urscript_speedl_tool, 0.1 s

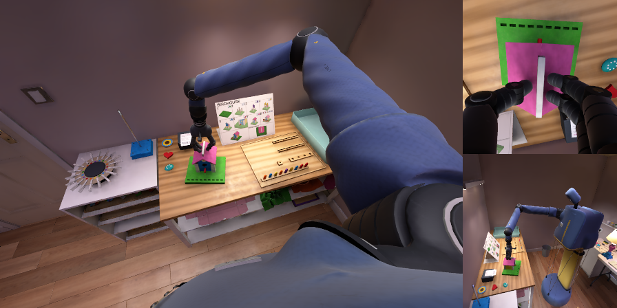R -159 719 642, -3 100 0, -100 -3 2, 22, tips 0 -23 177, 15 21 178, -15 21 178. Base. Head -22 50. Camera 907, 0 77 64, 100 0 0

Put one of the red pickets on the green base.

speedl(in_tool([0.000, 0.000, 0.000, 0.00, 0.00, 0.00]), a=5)
rq_move(215)
set_thumb([0.000, 0.000, 0.000])
set_index([0.000, 0.000, 0.000])
set_middle([0.000, 0.000, 0.000])
set_base([0.000, 0.000, 0.00])
set_head([0.00, 0.00])
